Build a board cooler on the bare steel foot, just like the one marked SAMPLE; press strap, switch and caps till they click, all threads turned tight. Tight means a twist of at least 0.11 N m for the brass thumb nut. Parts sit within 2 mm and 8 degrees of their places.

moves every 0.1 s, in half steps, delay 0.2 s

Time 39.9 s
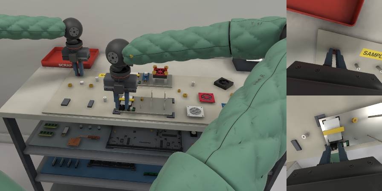C535 R481635425500600500599500489024e586544364 L427639490500600499599500489012e321562424

R518448506e504482489 L539452451e522476506
R535448516 L555454430e530476508
R557458529 L567462419
R578470541 L571468416
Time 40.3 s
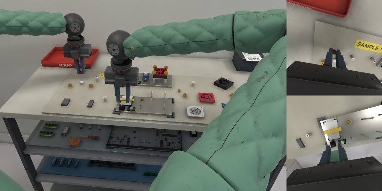C535 R483627426500600500599500489024e587540362 L433632483500600500599500489012e321558424

R590480549e529516475 L572476415
R590488549e524516479 L573476413
R589494546e521520484 L571480412
R589498546e519524488 L571482412
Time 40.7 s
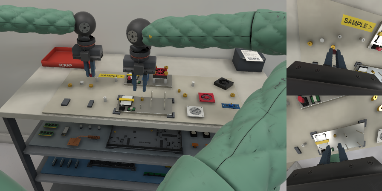C535 R499622435499600500599501489024e593541355 L448626465500600500599500489012e328553425

R590504549e516526493 L571486412
R588510548e513530498 L570490414
R588518548e511532502 L571496412
R581522544e506530506 L567500414
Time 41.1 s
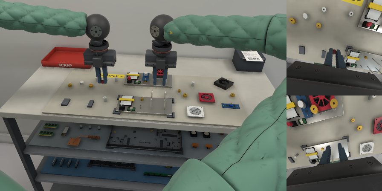C535 R519622445499600500599501489024e598544350 L463623447500600500599500489012e338549428

R570528539e504532509 L561506420
R554532530e498528515 L551514433
R531530518 L535520453
R514524508 L516520472
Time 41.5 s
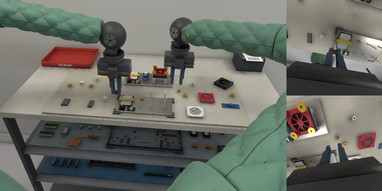C535 R535629454499600500599501489024e602549348 L477624429500600500599500489012e351546431

R502512501 L503516490
R498502499 L499514497
L498508499
L498504499
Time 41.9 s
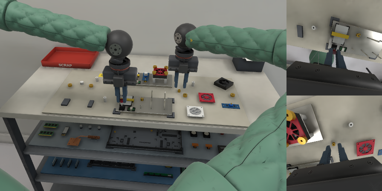C535 R539633456499600500599501489024e602552349 L481629425500600499599500489012e357547432

hold
hold
hold
hold
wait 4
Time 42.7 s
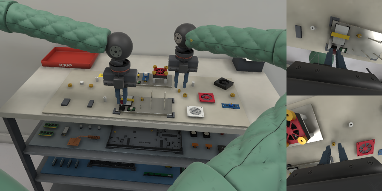C535 R539633456499600500599501489024e602552349 L481630425500600500599500489012e358548432

hold
R496496500 L495498497
hold
R496496500
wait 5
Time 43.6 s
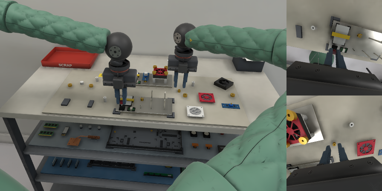C535 R538633457499600500599501489024e602552349 L481630425500600500599500489012e357548432

R498508499 L498502499
R498518499 L498506499
R499522497 L498508499e510508503
R498516499 L498506499
R497510498 L498504496
R497504498 L497504498
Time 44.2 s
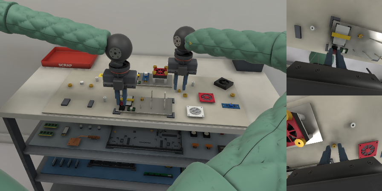C535 R539637457499600500599501489024e602554350 L481631425500600500599500489012e358548432

L498504499
L498506499
L498508499
L498510499
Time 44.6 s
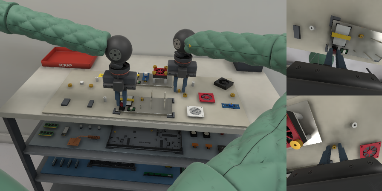C535 R538639456499600500599501489024e602555350 L481632425500600500599500489012e358549432

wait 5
L498504499
L498500499
L498498499
L498496499
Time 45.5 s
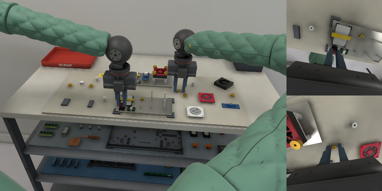C535 R538639457499600500599501489024e602555350 L481633425500600500599500489012e358549433

hold
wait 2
R498496499500500500476 L498494499500500500512
hold
hold
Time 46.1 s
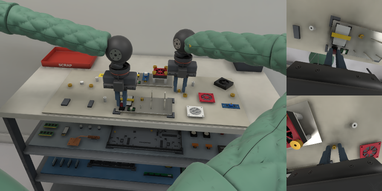C535 R538639457499600500599501489024e602555350 L481633425500600499599500489012e358549433

L497496498
hold
hold
L498498499
hold
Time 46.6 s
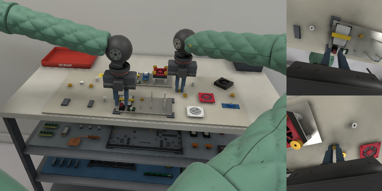C535 R539639457499600500599501489011e602555350 L481632425500600499599500489024e358549433

hold
L498478499
R497494498 L496458502
R494476494 L488452516
R487458487 L474456536e476490493
R465444472 L459468562
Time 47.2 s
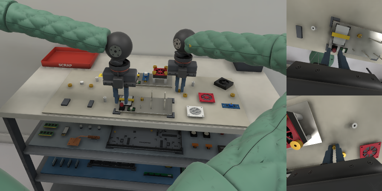C535 R538638457499600500599501489011e602554350 L481628425500600499599500489024e357547432

R442436456e490470501 L447478585
R427440447e489470503 L442490594
R419452440e487474506 L440496593
R418466435e488482509 L442504594
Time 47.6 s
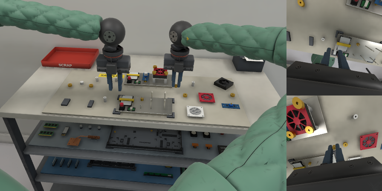C535 R532628451499600500599501489011e602549348 L473622437500600499599500489024e348546430

R418474435e486484512 L445508593
R414486433e482488519 L442514594503500499500
R416500434e480492523 L443520587
R427518443 L450526580
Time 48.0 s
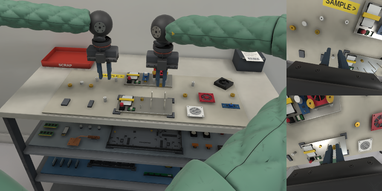C535 R515621438500600501599500489011e600543347 L461622458500600499599500489024e339549429

R443532455 L458532566
R467536473 L473532542
R487530487 L488526521
R495522492 L497512505
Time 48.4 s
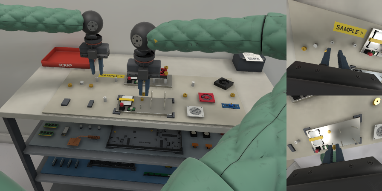C535 R500624427500600500599500489011e597542350 L451628475500600499599500489024e334555428

R499512497 L500502500
R499506497
R498504499
hold
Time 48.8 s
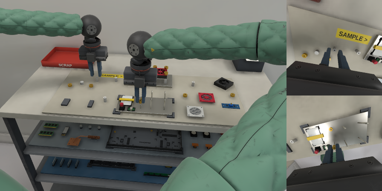C535 R498630425499600500599501489011e597544352 L449632478500600500599500489024e333557429

hold
R501496498
hold
hold
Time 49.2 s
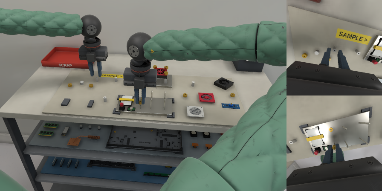C535 R498630426499600500599501489011e597545353 L449632478500600500599500489024e334557429

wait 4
R501498498
L502496497
hold
hold
L498498499
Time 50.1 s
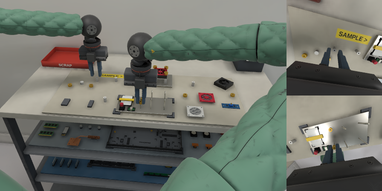C535 R498630425499600500599501489011e597545352 L449632478500600500599500489024e334557429

Le513502505
hold
R499498497
hold
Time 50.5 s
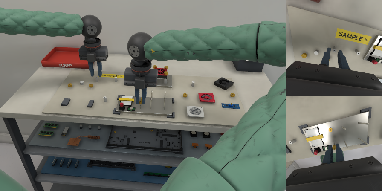C535 R498630426499600500599501489011e597545352 L449632478500600500599500489024e334557429

hold
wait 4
R498498499 L499508497
R498500499 L499520497
R498504499 L499522497
